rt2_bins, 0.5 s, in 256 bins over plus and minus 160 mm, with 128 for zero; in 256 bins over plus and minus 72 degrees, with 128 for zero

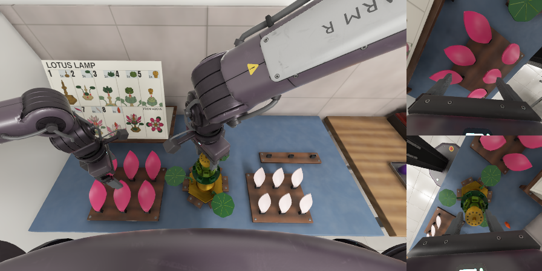R 344 -7 212, 0 0 -100, 78 62 0, 52. L 344 299 119, 1 0 -100, -87 -49 0, 104. Base. Head 0 54. Camera 127 3 627, 58 0 -81, 0 -100 0

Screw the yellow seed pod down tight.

0 128 128 128 128 128 199 134 128 128 128 128 128 128 14 128 128 128 128 128
